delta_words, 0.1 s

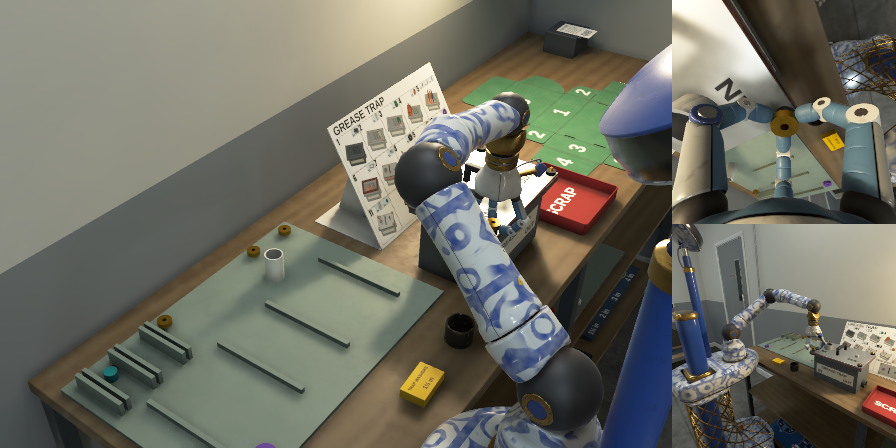R 295 879 1194, 0 100 0, -15 0 -99, 27, tips 0 -22 131, 19 11 131, -18 10 131. Base. Camera 1057, 0 59 81, 100 1 0

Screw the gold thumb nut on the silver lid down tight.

R right 0 ccw 23 open 6t500496499i503501499m497502499 B500500500
